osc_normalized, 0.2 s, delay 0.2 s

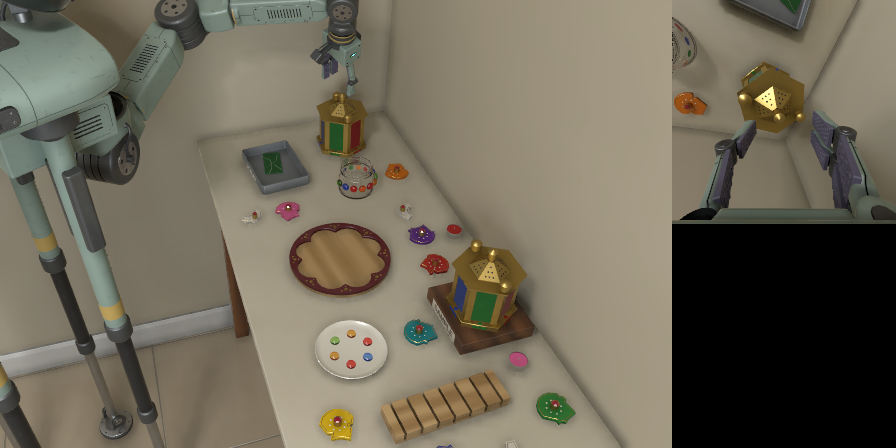R 838 -60 980, 23 23 -95, 7 96 26, 70. Base. Camera -213 -1068 1775, 54 52 -66, 70 -71 2

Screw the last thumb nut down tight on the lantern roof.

[-0.081, -0.094, 0.001, 0.121, -0.104, -0.034, -0.52, 0.000, 0.000, 0.000]
